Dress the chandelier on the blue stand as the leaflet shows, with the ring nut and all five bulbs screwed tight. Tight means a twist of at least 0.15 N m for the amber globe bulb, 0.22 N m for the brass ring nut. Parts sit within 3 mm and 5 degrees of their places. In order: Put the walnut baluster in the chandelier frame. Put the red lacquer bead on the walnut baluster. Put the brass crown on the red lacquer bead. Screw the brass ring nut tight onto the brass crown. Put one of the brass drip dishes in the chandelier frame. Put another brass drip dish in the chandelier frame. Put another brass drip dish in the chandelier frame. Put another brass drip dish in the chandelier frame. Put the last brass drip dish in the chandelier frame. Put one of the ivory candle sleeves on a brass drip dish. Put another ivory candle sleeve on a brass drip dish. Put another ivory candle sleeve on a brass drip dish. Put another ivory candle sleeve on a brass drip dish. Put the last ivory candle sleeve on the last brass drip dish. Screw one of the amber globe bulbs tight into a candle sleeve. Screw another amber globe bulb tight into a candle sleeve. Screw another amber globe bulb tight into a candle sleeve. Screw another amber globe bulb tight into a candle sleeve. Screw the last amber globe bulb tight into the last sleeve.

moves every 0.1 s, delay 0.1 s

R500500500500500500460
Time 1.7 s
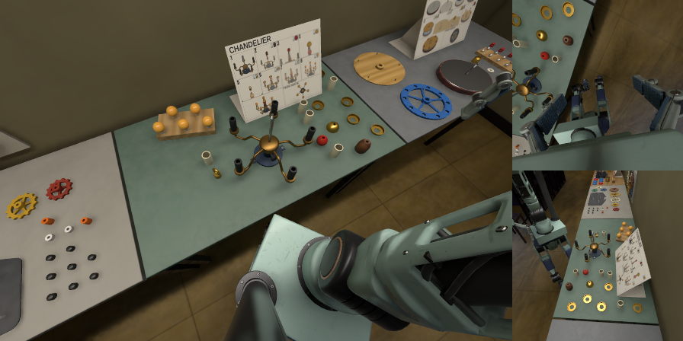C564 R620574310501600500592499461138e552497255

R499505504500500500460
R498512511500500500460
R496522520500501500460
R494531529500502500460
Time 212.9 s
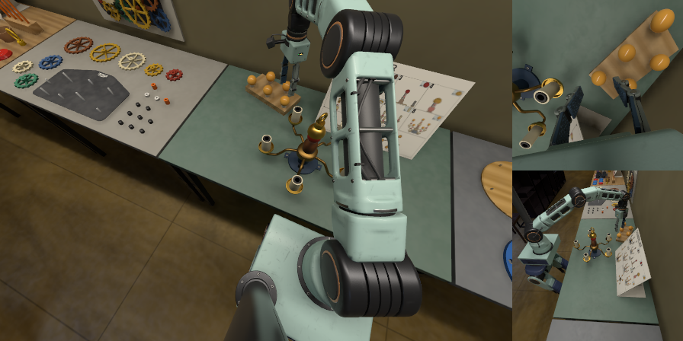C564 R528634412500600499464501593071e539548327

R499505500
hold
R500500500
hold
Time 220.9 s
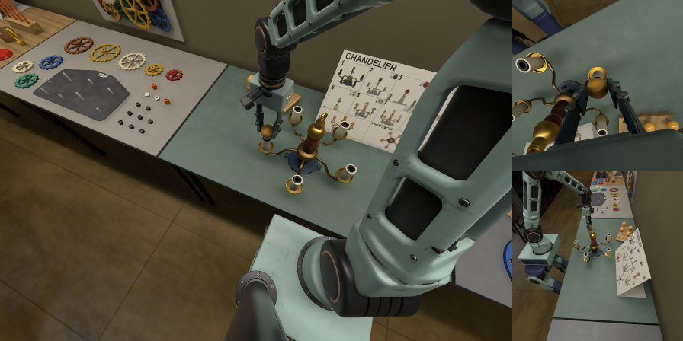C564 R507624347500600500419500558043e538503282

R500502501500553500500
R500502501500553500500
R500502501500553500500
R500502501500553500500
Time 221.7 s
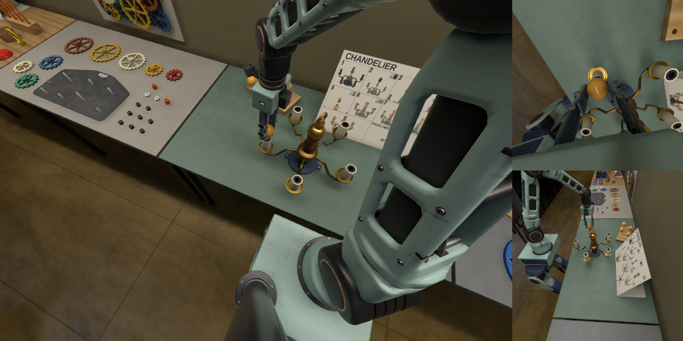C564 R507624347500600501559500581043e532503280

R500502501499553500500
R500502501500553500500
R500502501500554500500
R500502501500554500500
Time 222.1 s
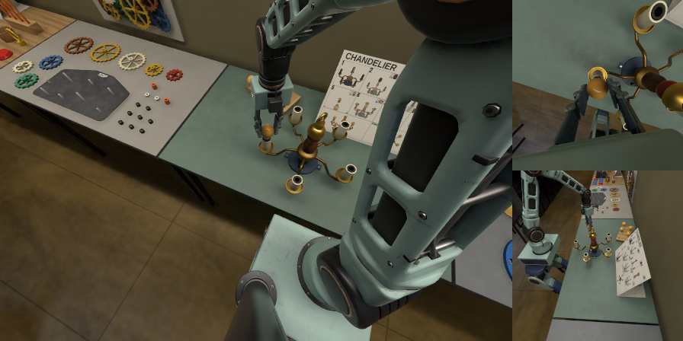C564 R507624347500600500599500514043e528503278

R500502501500553500500
R500502501500553500500
R500502501500553500500
R500502501500553500500
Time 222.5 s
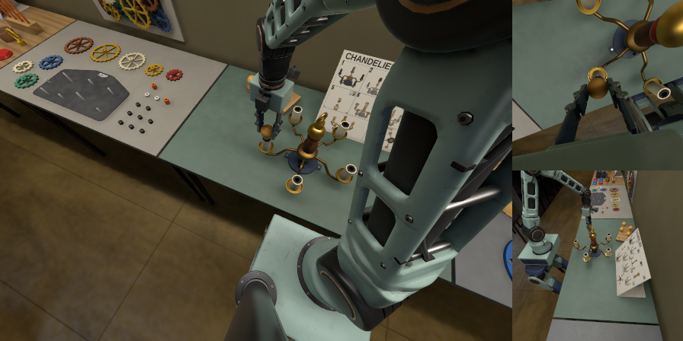C564 R507624347500600500585500447043e525503278

R500502501500553500500
R500502501500554500500
R500502501500553500500e487503498
R500502501500554500500
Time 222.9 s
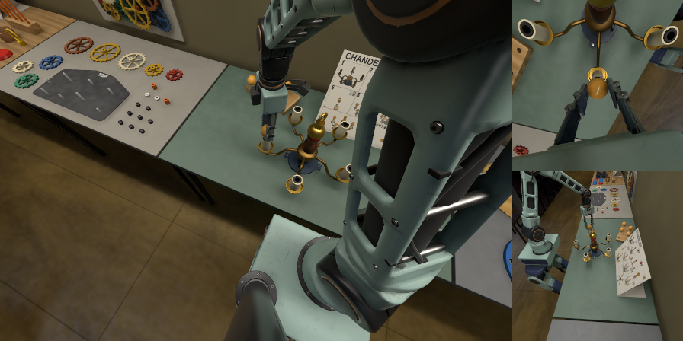C564 R507624347500600500513500401043e522504277

R500502501500554500500
R500502501499554500500
R500502501499553500500
R500502501499553500500
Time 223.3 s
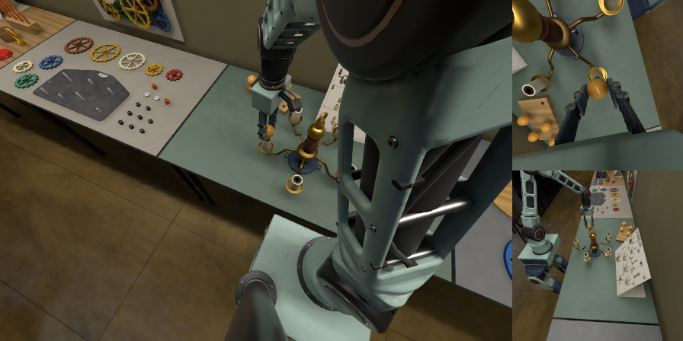C564 R507624347500600501437500422043e517504275

R500502501500550500500e484505498
R500502501500532500500
hold
hold
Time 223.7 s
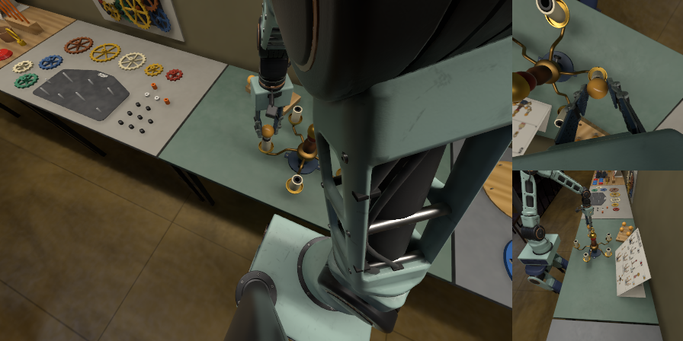C564 R507624347500600500403500476043e512506274

hold
R500502501500501500513
hold
R500501501
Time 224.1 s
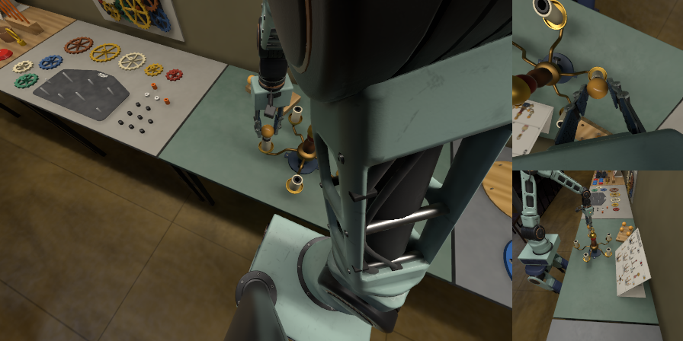C564 R507625347500600501402500478048e512506274

hold
hold
hold
R500500500500478500500
R500500500500455500500
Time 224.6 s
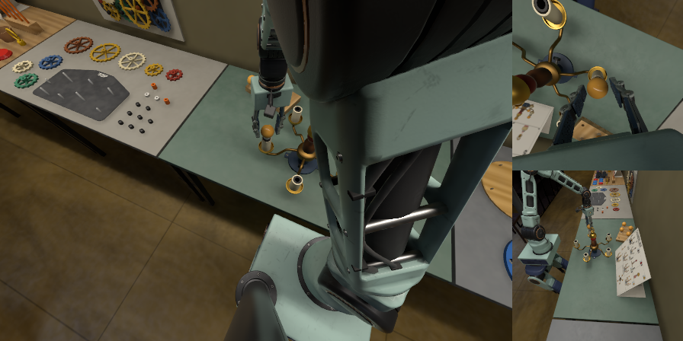C564 R507625347500600500402500478056e512506274

R500500500500447500500
R500500500500447500500
R500500500500447500500
R500500500500447501500
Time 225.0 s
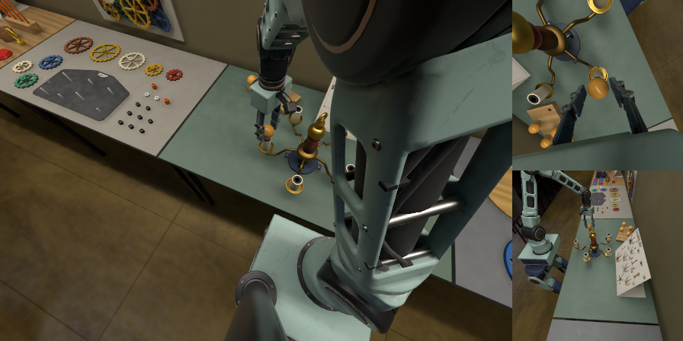C564 R507625347500600501442501419056e517505275

R500500500500447501500
R500500500500447500500
R500500500500447500500
R500500500500448500500
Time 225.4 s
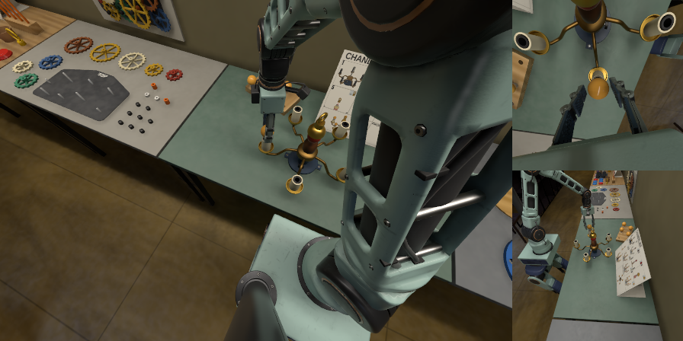C564 R507625347500600500518500402056e521504277

R500500500500447500500
R500500500500448500500e505499502
R500500500500448500500
R500500499500447500500
